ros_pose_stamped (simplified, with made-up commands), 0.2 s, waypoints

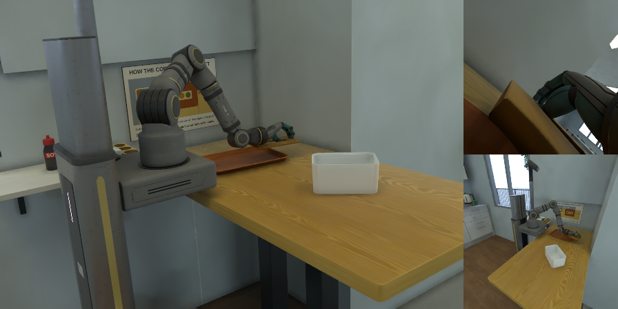R 604 97 9, 77 -9 -64, 63 -9 77, 7, tips 13 29 104, 17 47 105, 4 50 105. Base. Camera -459 -1183 414, 52 81 -26, 83 -55 -6
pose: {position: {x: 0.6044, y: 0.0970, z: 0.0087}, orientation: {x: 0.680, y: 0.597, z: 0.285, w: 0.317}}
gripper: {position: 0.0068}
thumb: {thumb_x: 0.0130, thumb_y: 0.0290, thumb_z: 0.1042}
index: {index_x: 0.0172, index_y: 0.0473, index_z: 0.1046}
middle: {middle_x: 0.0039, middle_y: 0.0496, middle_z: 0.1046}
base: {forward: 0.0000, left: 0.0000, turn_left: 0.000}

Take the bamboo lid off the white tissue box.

pose: {position: {x: 0.6047, y: 0.0988, z: -0.0106}, orientation: {x: 0.685, y: 0.592, z: 0.283, w: 0.316}}
gripper: {position: 0.0000}
thumb: {thumb_x: 0.0144, thumb_y: 0.0436, thumb_z: 0.0992}
index: {index_x: 0.0169, index_y: 0.0411, index_z: 0.1024}
middle: {middle_x: 0.0041, middle_y: 0.0446, middle_z: 0.1031}
base: {forward: 0.0002, left: 0.0000, turn_left: 0.000}
